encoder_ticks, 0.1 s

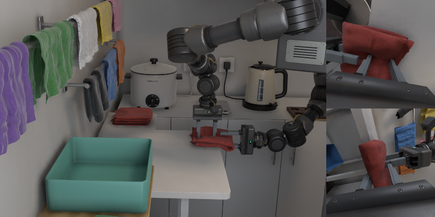R joints -13 8 -59 80 38 23 98, 344 6 7, 91 41 0, 0 0 100, 40. L joints 73 2 -115 92 -65 -18 114, 403 32 20, 0 0 -100, 91 41 0, 50. Torso joints 903. Base. Camera -133 1596 645, 40 -87 -30, -91 -43 1
1895,2135,1376,2960,2484,2312,3163,40,2882,2067,735,3098,1314,1847,3349,50,903,0,0,2048

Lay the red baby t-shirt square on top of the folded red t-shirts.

1895,2135,1376,2960,2484,2312,3163,36,2881,2067,734,3097,1315,1846,3348,50,903,0,0,2048
